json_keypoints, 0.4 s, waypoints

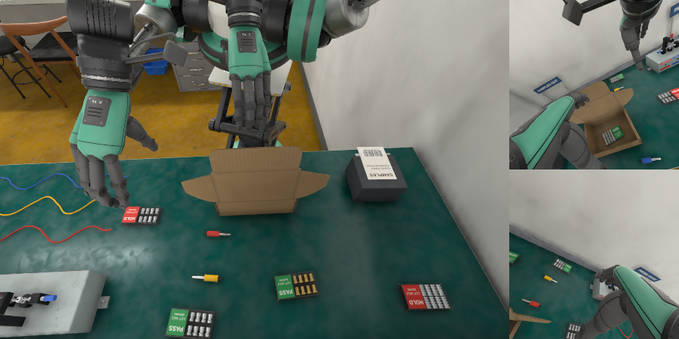R 617 11 277, 0 0 -100, 99 11 0, 96, tips 15 -12 123, 21 106 124, 4 106 125, -13 107 122, -28 104 102. L 400 112 281, 4 -12 -99, -88 -48 2, 96, tips 15 31 112, 21 -123 113, 4 -124 114, -12 -124 111, -28 -118 91. Base. Camera 774 276 606, -55 -19 -81, -31 95 -1
{"right": {"points": [617.2, 11.3, 397.5, 559.0, 4.9, 277.7, 674.3, 17.6, 277.2], "thumb": [15.0, -12.1, 123.1], "index": [21.1, 105.7, 124.2], "middle": [4.0, 106.4, 125.3], "ring": [-12.5, 106.8, 121.6], "little": [-28.2, 104.4, 102.2]}, "left": {"points": [394.9, 126.6, 400.5, 349.4, 84.5, 282.5, 451.1, 140.3, 280.4], "thumb": [14.8, 30.7, 111.7], "index": [21.5, -123.3, 112.7], "middle": [3.9, -123.7, 114.2], "ring": [-12.3, -123.6, 110.7], "little": [-28.4, -118.2, 91.3]}, "base": [0.0, 0.0, 0.000]}

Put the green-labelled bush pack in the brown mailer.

{"right": {"points": [616.4, 11.7, 397.6, 558.4, 6.6, 277.7, 673.8, 18.3, 277.5], "thumb": [14.9, -12.0, 123.1], "index": [21.1, 105.6, 124.2], "middle": [3.9, 106.3, 125.3], "ring": [-12.6, 106.7, 121.6], "little": [-28.2, 104.3, 102.2]}, "left": {"points": [417.6, 183.9, 430.8, 366.2, 160.6, 310.0, 479.8, 184.0, 312.9], "thumb": [14.9, 27.0, 113.8], "index": [21.5, -117.6, 117.5], "middle": [3.8, -118.3, 118.7], "ring": [-12.4, -118.6, 113.8], "little": [-28.4, -115.1, 94.3]}, "base": [0.5, 0.5, 0.000]}
